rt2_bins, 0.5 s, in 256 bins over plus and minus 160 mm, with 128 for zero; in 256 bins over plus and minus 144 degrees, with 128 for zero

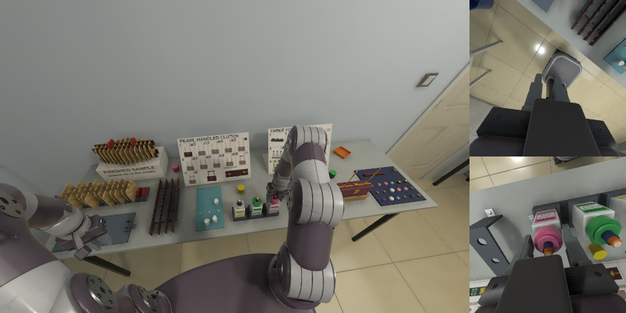R 404 -323 129, 1 0 -100, 11 99 0, 56. L 305 362 301, 0 0 -100, 31 -95 0, 22. Base. Camera 20 -19 912, 67 -17 -73, -24 -97 0

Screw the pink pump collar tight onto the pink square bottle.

0 128 129 128 128 129 181 102 128 128 128 128 128 128 195 128 128 128
